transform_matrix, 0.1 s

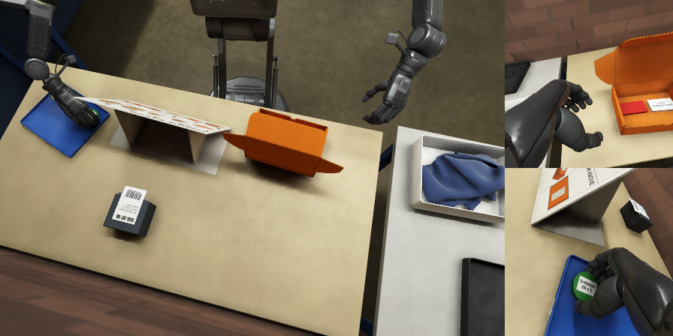R 361 -540 819, 0 0 -100, 66 75 1, 49, tips 15 13 125, 21 78 126, 3 77 126, -12 74 122, -27 76 109. L 396 430 1018, 5 -47 -88, -100 0 -5, 52, tips 15 -13 124, 21 -80 125, 4 -80 125, -13 -81 122, -27 -83 109. Base. Camera 873 129 1818, -32 -4 -95, -6 100 -2
right matrix: -0.749 0.662 0.005 0.361 0.662 0.749 0.004 -0.540 -0.001 0.006 -1.000 0.819; gripper: 0.049; thumb: 0.015 0.013 0.125; index: 0.021 0.078 0.126; middle: 0.003 0.077 0.126; ring: -0.012 0.074 0.122; little: -0.027 0.076 0.109
left matrix: -0.027 -0.999 0.045 0.396 -0.881 0.002 -0.473 0.430 0.472 -0.053 -0.880 1.018; gripper: 0.052; thumb: 0.015 -0.013 0.124; index: 0.021 -0.080 0.125; middle: 0.004 -0.080 0.125; ring: -0.013 -0.081 0.122; little: -0.027 -0.083 0.109
base: 0.000 0.000 0.000

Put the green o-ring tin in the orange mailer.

right matrix: -0.749 0.662 0.003 0.361 0.662 0.749 0.003 -0.541 0.000 0.004 -1.000 0.818; gripper: 0.032; thumb: 0.019 0.058 0.110; index: 0.020 0.058 0.121; middle: 0.004 0.068 0.123; ring: -0.012 0.076 0.122; little: -0.027 0.077 0.109
left matrix: -0.027 -0.999 0.045 0.395 -0.880 0.002 -0.474 0.430 0.473 -0.052 -0.879 1.018; little: -0.028 -0.083 0.109
